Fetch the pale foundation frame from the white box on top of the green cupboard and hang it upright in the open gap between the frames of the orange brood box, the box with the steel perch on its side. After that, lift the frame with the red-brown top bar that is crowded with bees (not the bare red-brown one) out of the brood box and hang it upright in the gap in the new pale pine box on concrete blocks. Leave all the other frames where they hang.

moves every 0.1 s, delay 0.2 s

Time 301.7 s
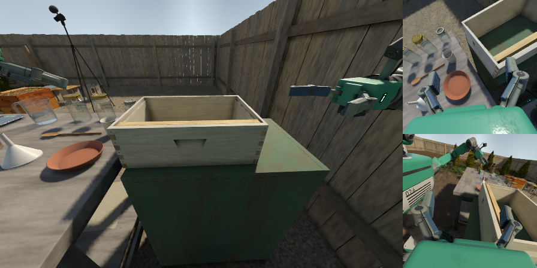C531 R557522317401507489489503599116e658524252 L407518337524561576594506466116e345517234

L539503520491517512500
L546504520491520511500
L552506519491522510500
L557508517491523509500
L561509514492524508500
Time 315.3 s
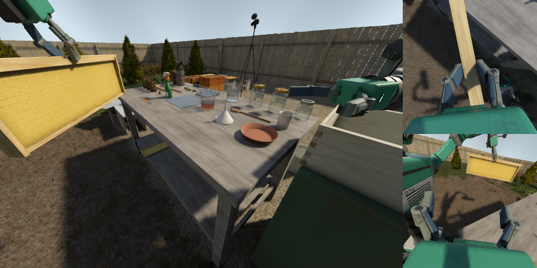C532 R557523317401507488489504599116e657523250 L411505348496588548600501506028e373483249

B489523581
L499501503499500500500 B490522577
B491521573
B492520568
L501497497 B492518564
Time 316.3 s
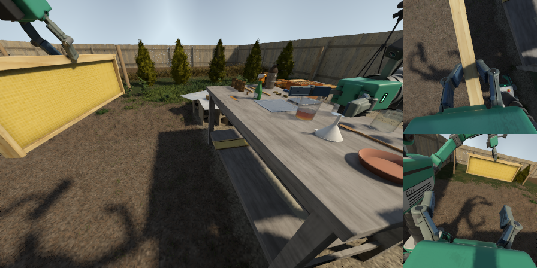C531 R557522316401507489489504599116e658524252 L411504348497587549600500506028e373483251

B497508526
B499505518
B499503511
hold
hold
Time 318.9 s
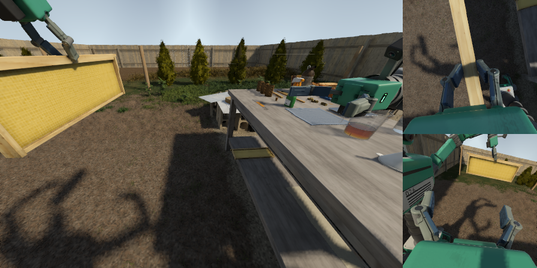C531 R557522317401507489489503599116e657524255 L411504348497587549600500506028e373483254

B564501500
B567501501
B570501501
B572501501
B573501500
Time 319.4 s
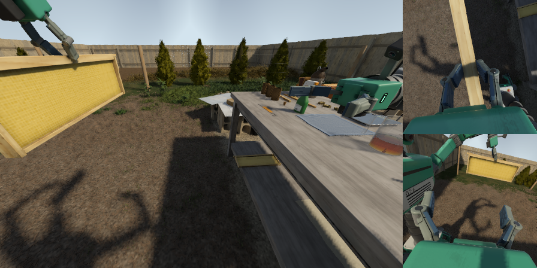C531 R557522316401507489489503599116e657524256 L411504348497587549600500506028e373483255

B575501500
B576501500
B578501501
B579501501
B580501501
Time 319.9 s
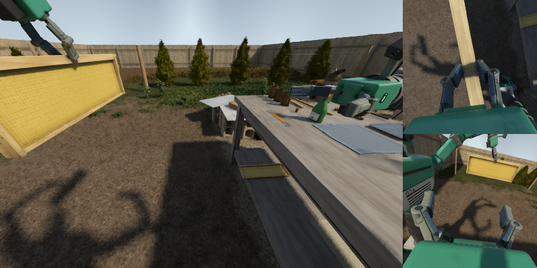C531 R557522316401507489489503599116e657524256 L411504348497587549600500506028e373483255

B579501500
B580501500
B580501501
B580501501
B578501500
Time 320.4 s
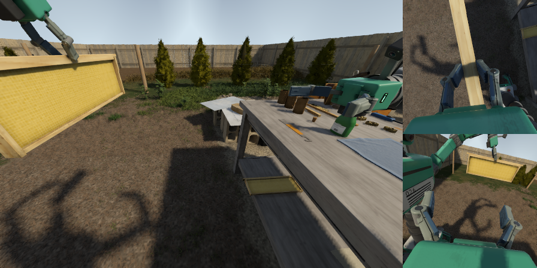C531 R557522316401507489489503599116e657524256 L411504348497587549600500506028e372483255

B578501500
B577501501
B576501501
B573501500
B571501500
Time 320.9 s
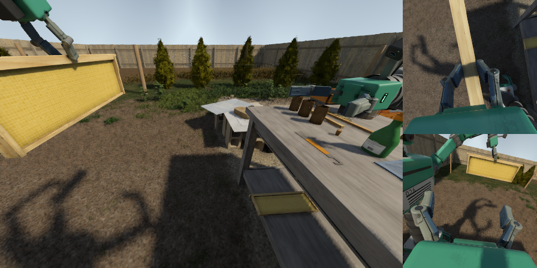C531 R557522316401507489489503599116e657524255 L411504348497587549600500506028e373483255

B570501501
B567501501
B564501500
B561501500
B559501500
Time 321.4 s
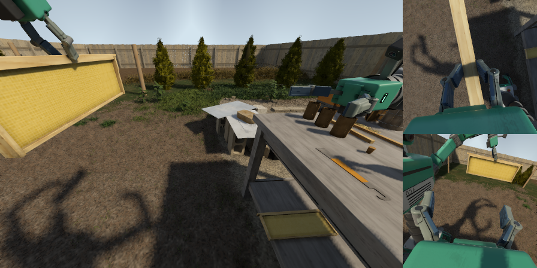C531 R557522316401507489489504599116e658524254 L411504348497587549600500506028e373483253

B555501501
B552501501
B548501500
B545500500
B540500500
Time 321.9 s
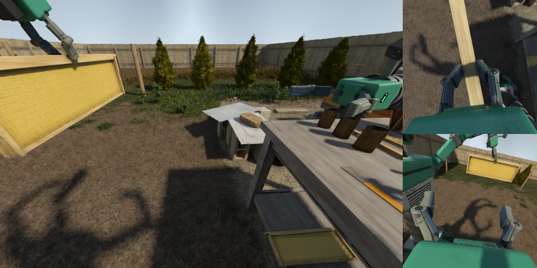C531 R557522316401507489489503599116e658524254 L411504348497587549600500506028e373483253

B536500500
B531501500
B527501501
B523501500
B519500500
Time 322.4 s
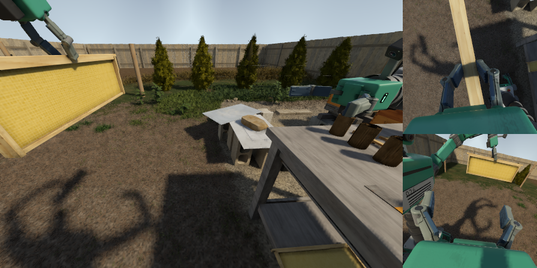C531 R557522316401507489489504599116e657524253 L411504348497587549600500506028e373483252

B515500500
B510500500
hold
B502500500
B504500500
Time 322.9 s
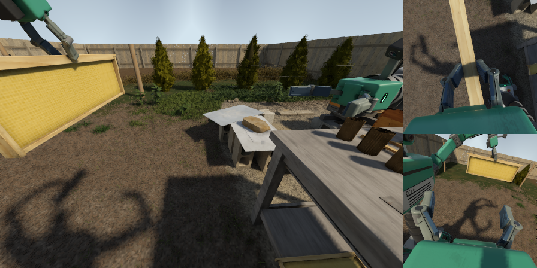C531 R557522316401507489489504599116e658524251 L411504348497587549600500506028e373483250

B509500500
B513500500
B518500501
B523500501
B528500500
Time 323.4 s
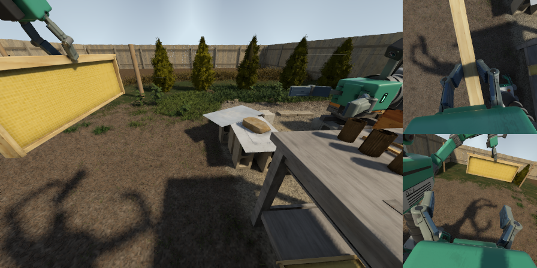C531 R557522317401507489489503599116e658524253 L411504348497587549600500506028e373483252

B532501500
B535501500
B539501501
B544500501
B548500501
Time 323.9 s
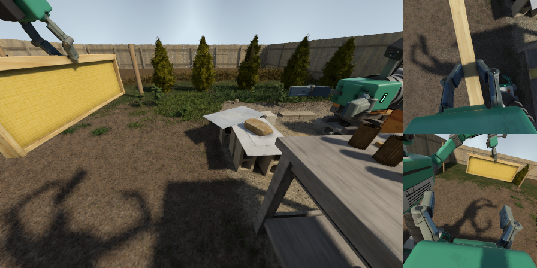C531 R557522317401507489489504599116e657524254 L411504348497587549600500506028e373483253

B551501500
B555501500
B558501501
B561501501
B564503502
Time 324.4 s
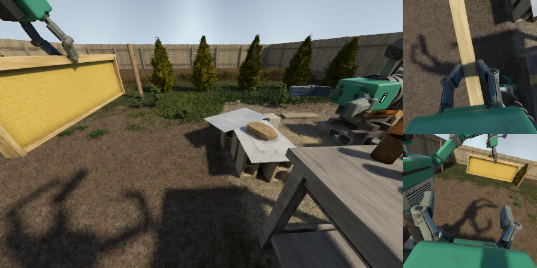C531 R557522317401507489489503599116e658524255 L411504348497587549600500506028e373483254

B567503502
B570502501
B572501500
B573499500
B575498501
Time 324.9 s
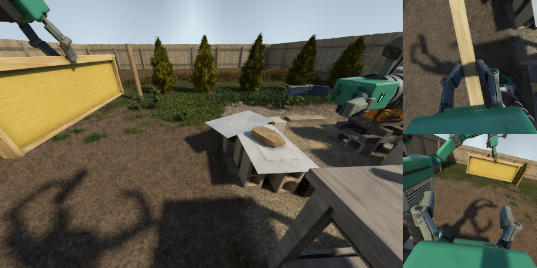C531 R556522316401507489489504599116e657523256 L410504348497587549600500506028e372484254

B576499501
B577501501
B578502501
B580502501
B580502501
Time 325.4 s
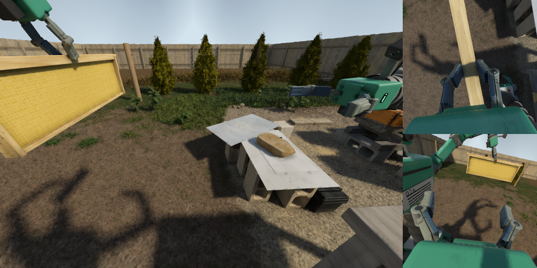C531 R557522316401507489489503599116e657524256 L411504348497587549600501506028e372483255

B580501501
B580501501
B580501501
B580501501
B579503499
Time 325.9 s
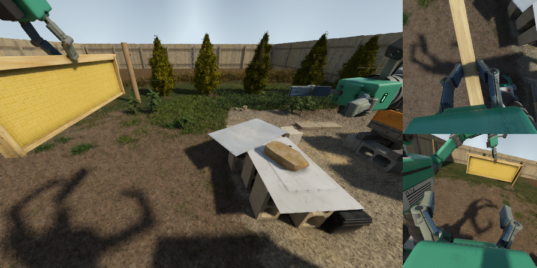C531 R557522316401507489489504599116e658524255 L411504348497587549600500506028e372484254

B578503502
B578498500
B574497499
B572498501
B568501502
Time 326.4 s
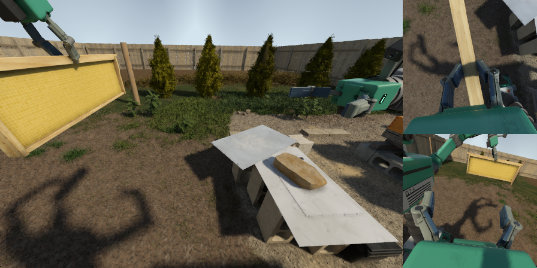C532 R558523317401507489489505599116e661524253 L412506349498588548600499506028e377483254

B565503502
B564504502
B561503501
B558502501
B556500501
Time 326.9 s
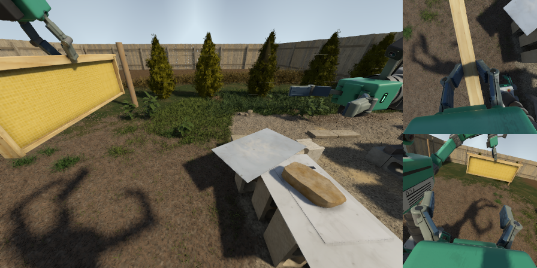C532 R557522316401507489489504599116e657523254 L411504348497587549600500506028e372484253

B552500501
B549499500
B545500500
B541501501
B537501501
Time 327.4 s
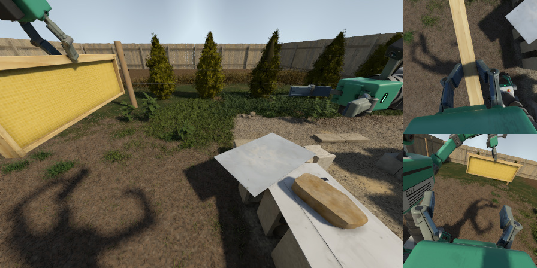C531 R557522316401507489489504599116e658524253 L411504348497587549600500506028e373483253

B533501500
B528500500
B524500500
B519500501
B516500501
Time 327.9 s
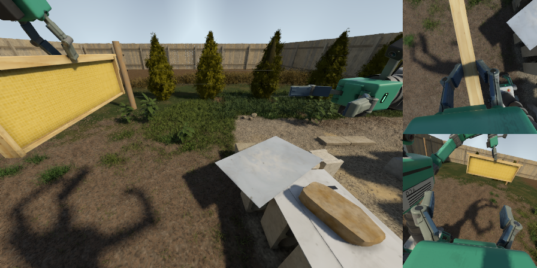C531 R557522316401507489489504599116e658524252 L411504348497587549600500506028e373483251

B512500501
B507499501
B503499501
B504499500
B509501500
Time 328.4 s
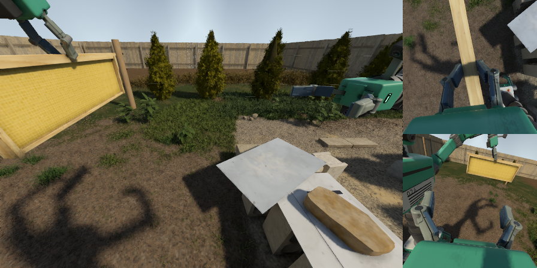C532 R558522315401507489489504599116e662525249 L412504347497587549600500506028e376483249

B516503500
B522505501
B527506501
B532508500
B538512499
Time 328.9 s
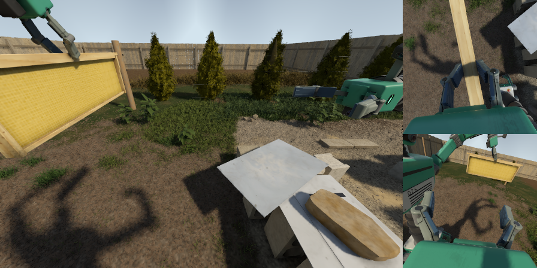C531 R559522316401507489489503599116e660525253 L413503347497587549600500506028e375483253

B544514499
B549515500
B553515500
B557515500
B561515500
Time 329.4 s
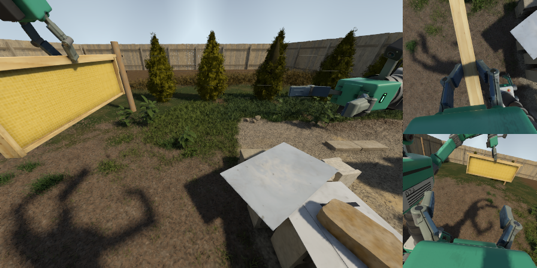C531 R556522317401507489489503599116e656523255 L411504348497587549600500506028e371484254

B564515500
B567516500
B569517500
B572518500
B574518500
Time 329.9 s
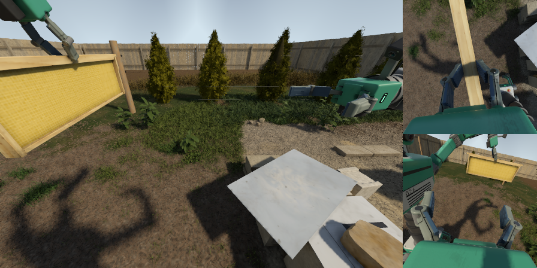C531 R557522316401507489489503599116e656524255 L411504348497587549600500506028e371483255

B575519501
B576519501
B576519500
B581521500
B582525496
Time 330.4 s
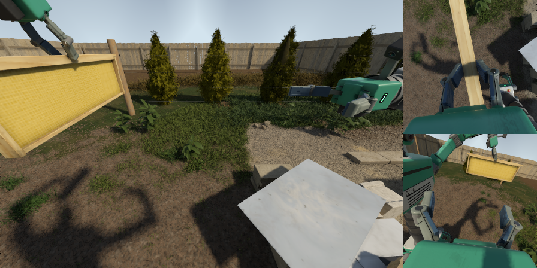C532 R557523316401507489489504599116e659524252 L411505347497588548600500506028e373484250

B577523498
B571518503
B569515503
B567514501
B564514501
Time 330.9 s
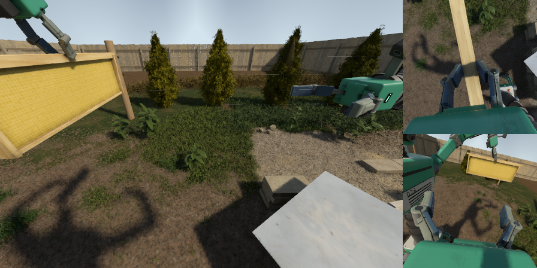C531 R557522316401507489489503599116e657524255 L411504347497587549600500506028e372484254

B561513501
B558513500
B560514501
B555514501
B546510502
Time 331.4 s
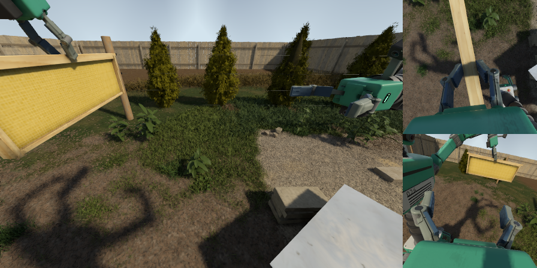C532 R558522314401508489489504599116e661525249 L412505346497587548600500506028e374483249

B539509501
B534509500
B530509499
B525508499
B519506499
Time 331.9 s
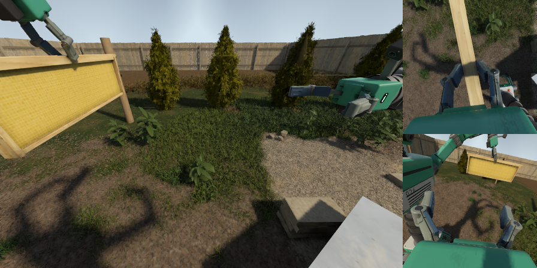C532 R557523316401507489489504599116e657523252 L411504348497588548600500506028e372483251

B513503500
B508501500
B505500499
B508501495
B517502488
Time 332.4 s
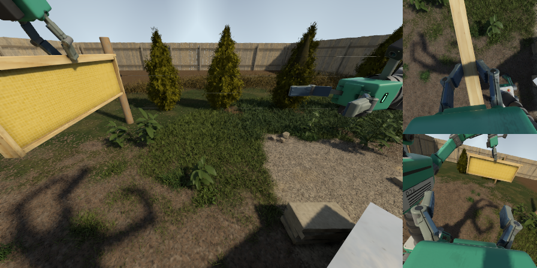C531 R557522316401507489489504599116e658524251 L411504348497587549600500506028e373483251

B529503480
B540503473
B550503466
B557504461
B563504457
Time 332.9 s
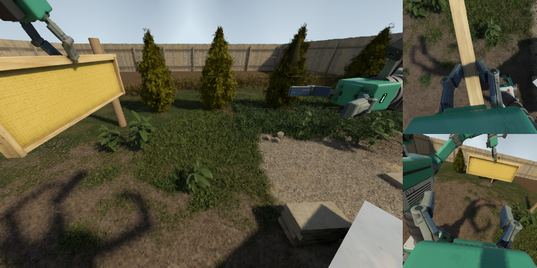C531 R557522317401507489489503599116e658524253 L411504348497587549600500506028e373484256

B568504454
B570503452
B571503451
B570503452
B570504453
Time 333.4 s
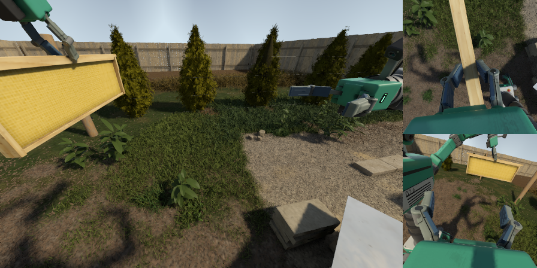C531 R557522316401507489489504599116e659524252 L411504348497587549600500506028e374483256

B566504457
B556505461
B546505466
B538502473
B529500480
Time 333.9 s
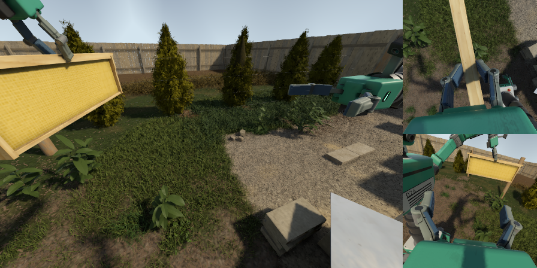C531 R556521315401508489489503599116e659523253 L410504347498587550600499506028e373484255

B518499488
hold
hold
hold
hold
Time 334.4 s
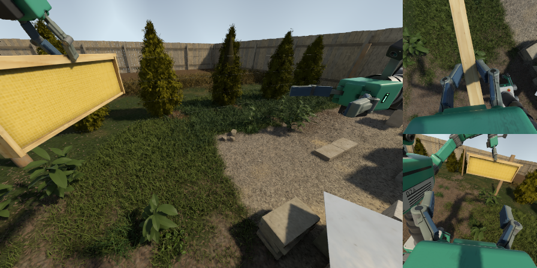C531 R557522316401507489489504599116e657524251 L411504347497587549600501506028e372483250

hold
hold
hold
hold
B502500500
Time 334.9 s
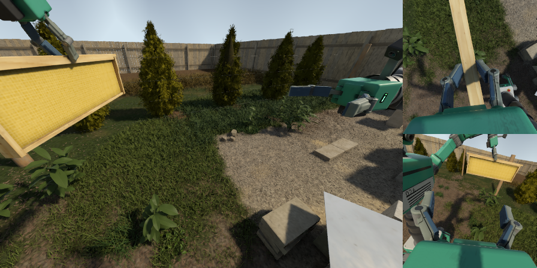C531 R557522316401507489489504599116e658524252 L411504348497587549600500506028e373483251

B506500498
B511500496
B518500494
B524499493
B530499491
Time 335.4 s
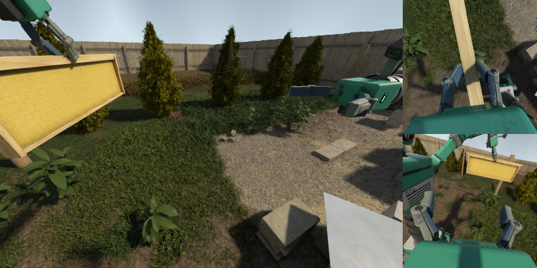C531 R557522317401507489489503599116e658524253 L411504348497587549600500506028e373483253

B535499490
B541499488
B546499487
B554499486
B559498484
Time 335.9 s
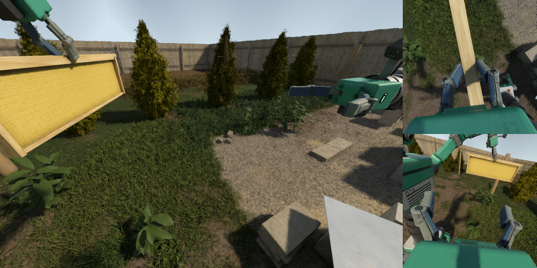C532 R557522316401507489489504599116e659524252 L411504347497587549600500506028e373483252

B560497481
B562495483
B565497481
B568499478
B571500477
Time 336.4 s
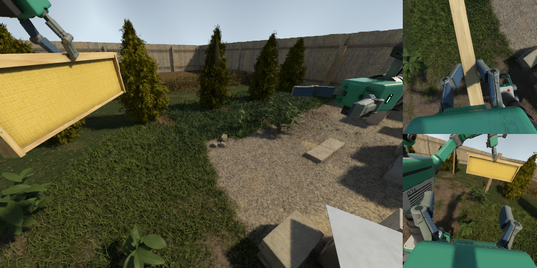C531 R558522316401506489489503599116e657524255 L412503347496587549600501506028e373483256

B574499477
B575498477
B576497476
B578496476
B579497476
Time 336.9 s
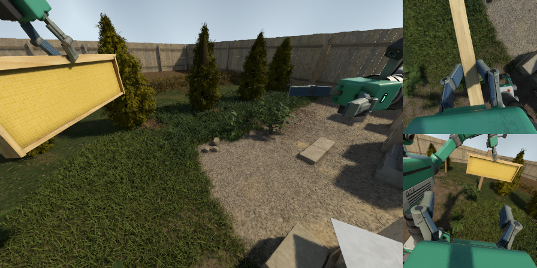C531 R557522316401507489489503599116e659524254 L411504348497587549600500506028e374483256

B579497476
B577497476
B576497477
B575498478
B573498478
